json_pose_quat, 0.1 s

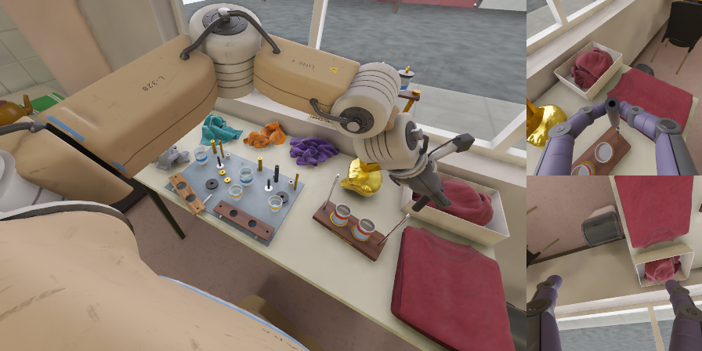R 460 -431 371, 40 -10 -91, 26 97 0, 126, tips 0 -74 146, 0 74 147. L 510 -96 291, 52 -57 -64, -74 -67 -1, 10, tips 0 12 145, 0 -15 146. Base. Head 36 48. Camera 91 44 627, 54 39 -74, 59 -81 0
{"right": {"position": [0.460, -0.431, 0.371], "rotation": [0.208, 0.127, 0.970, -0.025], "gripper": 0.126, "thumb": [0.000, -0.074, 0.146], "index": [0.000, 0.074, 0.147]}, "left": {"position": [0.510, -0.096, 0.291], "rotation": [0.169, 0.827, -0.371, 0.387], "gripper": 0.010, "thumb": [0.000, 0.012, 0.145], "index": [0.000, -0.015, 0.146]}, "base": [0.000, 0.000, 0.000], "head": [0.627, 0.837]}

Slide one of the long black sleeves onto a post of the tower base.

{"left": {"position": [0.502, -0.094, 0.282], "rotation": [0.163, 0.828, -0.374, 0.385], "gripper": 0.000, "thumb": [0.000, -0.003, 0.138], "index": [0.000, 0.010, 0.134]}, "base": [0.000, 0.000, 0.001], "head": [0.626, 0.837]}
